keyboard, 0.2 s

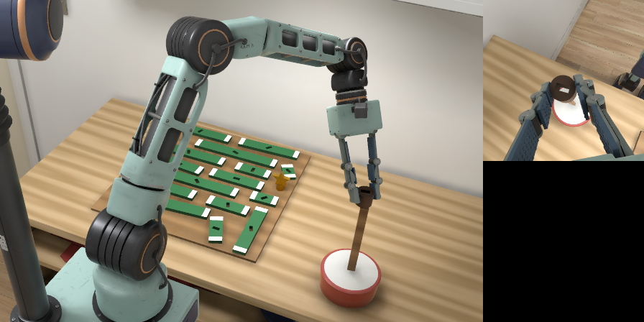R 286 806 950, 18 81 -56, -95 1 -30, 34. Base. Camera 1105, 2 61 79, 100 -4 0

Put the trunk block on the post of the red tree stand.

> d5 f6 w3 x9
